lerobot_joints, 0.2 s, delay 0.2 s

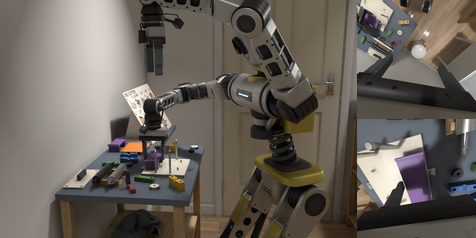R joints 67 63 -76 117 -102 88 -13, 384 -260 52, 1 1 -100, 91 -42 0, 62. L joints 148 9 -128 63 -31 101 -140, 439 80 433, 0 0 -100, 0 100 0, 110. Torso joints 373. Base. Camera 653 1114 511, -26 -94 -21, -96 27 -2
{"right_j1.pos": 66.9, "right_j2.pos": 63.0, "right_j3.pos": -75.8, "right_j4.pos": 116.6, "right_j5.pos": -102.0, "right_j6.pos": 88.0, "right_j7.pos": -12.9, "right_grip.pos": 56, "left_j1.pos": 148.0, "left_j2.pos": 8.8, "left_j3.pos": -127.5, "left_j4.pos": 63.1, "left_j5.pos": -30.5, "left_j6.pos": 100.5, "left_j7.pos": -140.2, "left_grip.pos": 100, "t1.pos": 373.0, "forward.pos": 0.0, "left.pos": 0.0, "turn_left.pos": 0.0}

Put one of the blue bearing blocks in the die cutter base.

{"right_j1.pos": 69.5, "right_j2.pos": 66.1, "right_j3.pos": -72.3, "right_j4.pos": 112.2, "right_j5.pos": -98.0, "right_j6.pos": 91.2, "right_j7.pos": -5.4, "right_grip.pos": 56, "left_j1.pos": 148.0, "left_j2.pos": 8.7, "left_j3.pos": -127.5, "left_j4.pos": 63.0, "left_j5.pos": -30.5, "left_j6.pos": 100.5, "left_j7.pos": -140.2, "left_grip.pos": 100, "t1.pos": 373.0, "forward.pos": 0.0, "left.pos": 0.0, "turn_left.pos": 0.0}
